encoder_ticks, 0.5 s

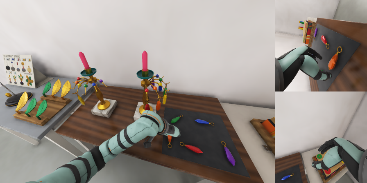R joints 91 119 -23 110 138 -115 126, 410 -402 480, 45 35 -82, 62 -79 0, 36, tips 12 15 105, 18 63 106, 4 64 106. L joints 47 13 -34 116 63 -101 -5, 471 -46 46, 47 1 -88, -1 100 0, 33, tips 13 -8 104, 13 -70 105, 5 -36 63. Torso joints 148. Base. Head 15 25. Camera 217 22 506, 73 24 -63, 26 -96 -7
3079,3408,1786,3297,3616,738,3487,36,12,15,105,18,63,106,4,64,106,2578,2195,1663,3373,2762,894,1996,33,13,-8,104,13,-70,105,5,-36,63,148,0,0,2048,2223,2335

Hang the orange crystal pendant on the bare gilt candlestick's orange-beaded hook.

3079,3408,1786,3296,3616,738,3486,36,12,15,105,18,63,106,4,64,106,2576,2194,1657,3366,2748,912,1986,27,13,-13,104,13,-67,105,5,-36,63,148,0,0,2048,2221,2337
